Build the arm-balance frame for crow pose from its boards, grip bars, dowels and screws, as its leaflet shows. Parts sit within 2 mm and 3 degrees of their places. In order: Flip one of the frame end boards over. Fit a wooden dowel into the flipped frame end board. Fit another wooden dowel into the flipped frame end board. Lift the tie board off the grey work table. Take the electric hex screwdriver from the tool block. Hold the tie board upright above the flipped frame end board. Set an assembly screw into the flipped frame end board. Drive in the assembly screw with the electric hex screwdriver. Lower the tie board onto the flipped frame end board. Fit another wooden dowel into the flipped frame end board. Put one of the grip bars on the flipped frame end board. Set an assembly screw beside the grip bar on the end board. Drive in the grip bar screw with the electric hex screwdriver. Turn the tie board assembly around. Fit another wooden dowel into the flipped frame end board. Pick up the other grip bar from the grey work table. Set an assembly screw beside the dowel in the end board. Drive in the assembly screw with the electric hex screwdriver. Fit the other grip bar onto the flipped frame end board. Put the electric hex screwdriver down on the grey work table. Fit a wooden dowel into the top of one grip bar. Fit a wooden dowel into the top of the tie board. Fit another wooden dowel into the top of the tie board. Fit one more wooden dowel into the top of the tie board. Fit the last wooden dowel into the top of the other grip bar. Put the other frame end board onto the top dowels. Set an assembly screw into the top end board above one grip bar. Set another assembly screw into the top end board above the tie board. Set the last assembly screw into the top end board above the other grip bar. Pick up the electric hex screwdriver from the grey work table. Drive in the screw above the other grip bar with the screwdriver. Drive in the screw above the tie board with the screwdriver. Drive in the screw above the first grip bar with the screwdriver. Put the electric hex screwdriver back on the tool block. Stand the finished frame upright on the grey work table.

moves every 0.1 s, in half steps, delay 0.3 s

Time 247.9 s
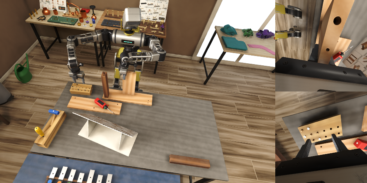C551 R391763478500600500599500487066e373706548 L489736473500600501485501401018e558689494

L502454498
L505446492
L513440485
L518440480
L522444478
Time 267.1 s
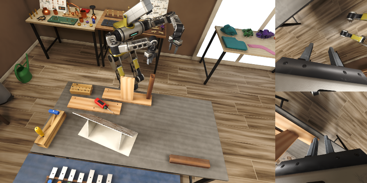C551 R542720505500600500575500566021e473684499 L593708534501600498435502576050e591666606

B521500499
B532500500
B541500500
B549500500
B556500500
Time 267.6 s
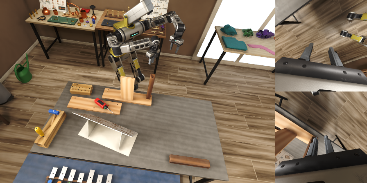C551 R546720503500600500575500566021e477684496 L597708533501600498434502575050e594666605

B561500500
B564500499
B566500499
B567500500
B565500500
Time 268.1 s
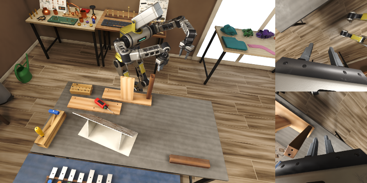C551 R565720482500600500575500566021e496684475 L615708512501600498434502575050e612666584

B562500500
B557500499
B551500499
B544500500
B535500500
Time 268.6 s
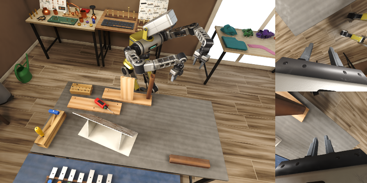C551 R589720455500600501575500566021e519684449 L639708485501600499434502575050e636666557

B525500500
B514500500
hold
hold
hold
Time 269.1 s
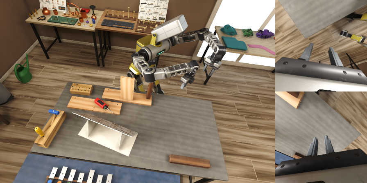C551 R603720439499600501575500566021e534684432 L654708468501600499434501575050e651666540

hold
hold
hold
hold
B500500497
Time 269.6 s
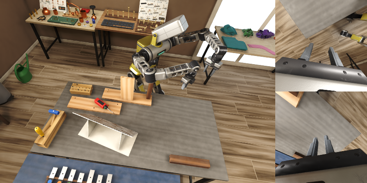C551 R604720438500600500575500566021e535684431 L654708468501600498434502575050e652666540

B501500490
B503500481
B505500472
B506500463
R498500500 L498500498 B507500454
B508499447
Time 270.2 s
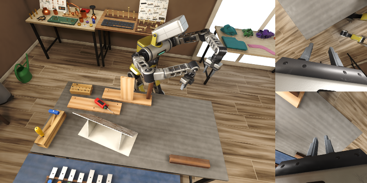C551 R601720436500600500577500564021e532684431 L652708465501600498436502577050e652666536

R498500498 B509499441
B510499435
B510500430
L498500498 B511500426
B511499422
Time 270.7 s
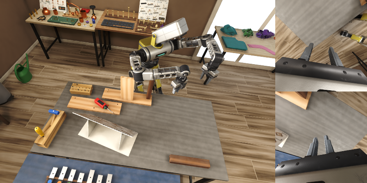C551 R582720425500600500587500549021e513684433 L638708444500600498451502587050e650666515

B512499420
R498500500 B512499419
B512499420
B512499421
B512499422
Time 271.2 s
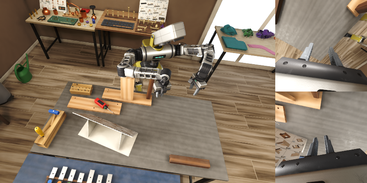C551 R550720416500600501597500522021e486684443 L609708418500600498478501598050e640666482

B511499425
B511499430
B510500435
L502500500 B509500441
B508500448
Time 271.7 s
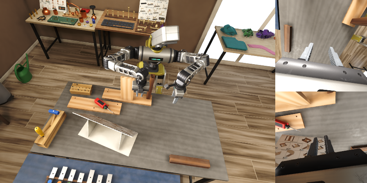C551 R515720416500600501600500492021e462684461 L571708400500600499508501600050e621666452

B507499455
B505499463
R502500500 L502500500 B504500472
B503500481
R504500498 B502500490
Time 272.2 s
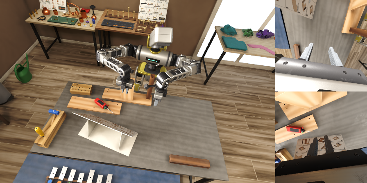C551 R490720422500600500596500471021e448684478 L542708395499600499529502596050e602666435

L502500500
hold
hold
hold
hold
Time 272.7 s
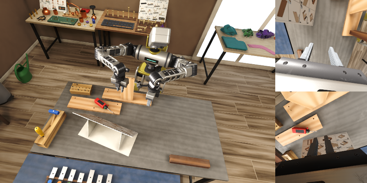C551 R484720425500600500594500465021e445684483 L534708395499600499535502594050e596666431

R500504500 L500504500
R500516500e500516500 L500516500e500516500
R500532500e500532500 L500532500e500534500
R500546500e500544500 L500546500e500544500
R500552500e498548500 L500554500e502546498
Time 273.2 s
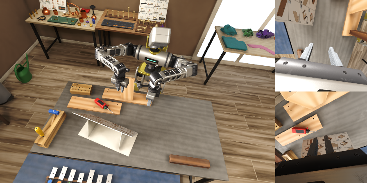C551 R484721425500600500594500465021e445684483 L534708395499600498535502594050e596666431

R500550500e498546500 L500550500e502544498
R500542500e500542500 L500542500e502542498
R500538500e500540500 L500538500e500540500
R500538500e500540500 L502538500e500540500
R500536500e502538500 L500534500e498538502
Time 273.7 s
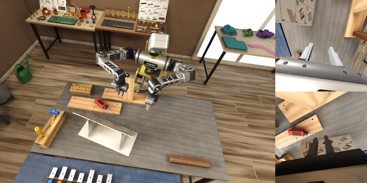C551 R484734425500600501594500465021e445695483 L534721395499600499535502594050e597677431

R500524500e504530500 L500524500e496532504
L500510500
hold
hold
hold
